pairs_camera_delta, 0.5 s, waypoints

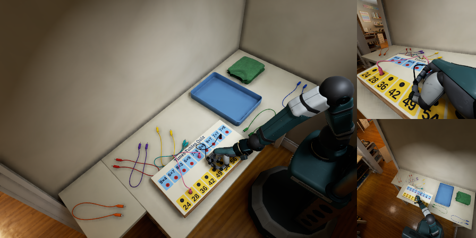R 168 234 1097, -36 89 29, -79 -46 41, 2, tips 18 35 106, 18 58 109, 6 46 63. Base. Camera 1098, -8 -61 -79

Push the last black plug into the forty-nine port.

position x=+0 y=+3 z=+3 rotation rx=-0.1 ry=-0.1 rz=-0.1 grip=-2 thumb thumb_x=+0 thumb_y=+8 thumb_z=-4 index index_x=+2 index_y=-10 index_z=-6 middle middle_x=+0 middle_y=+0 middle_z=+0
